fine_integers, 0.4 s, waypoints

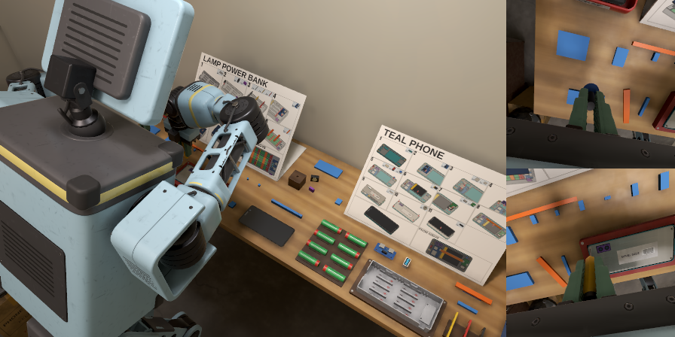R 423 118 91, 0 1 -100, -3 -100 -1, 13. L 434 318 88, 0 0 -100, -1 -100 0, 10. Base. Camera -218 -632 1075, 54 40 -75, 59 -81 -1
42313,11773,9142,-31297,509,-31,1321,43370,31791,8814,31407,-106,-41,1020,0,0,0

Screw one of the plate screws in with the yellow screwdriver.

42262,11834,8943,-28553,12954,86,6,43400,31815,8778,31354,-87,35,74,-12,26,0
